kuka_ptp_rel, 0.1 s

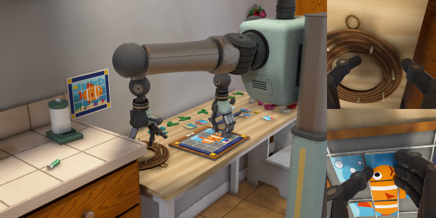R joints 94 18 -118 118 -64 -9 -1, 385 -66 756, 0 0 -100, -99 -12 0, 31, tips 0 -21 145, 23 27 146, 0 27 146, -23 27 146. L joints 109 78 -123 125 -75 -5 52, 379 385 821, 1 -2 -100, -12 99 -2, 60, tips 0 39 145, 23 -101 131, 0 -38 147, -23 -102 129. Torso joints 670. Base. Camera -686 1192 1410, 72 -62 -32, -66 -75 -3

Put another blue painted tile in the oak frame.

R: PTP_REL {A1 -0.21, A2 -0.08, A3 -0.10, A4 -0.19, A5 0.10, A6 -0.15, A7 -0.11}
R: GRIP(15.8)
L: GRIP(59.8)
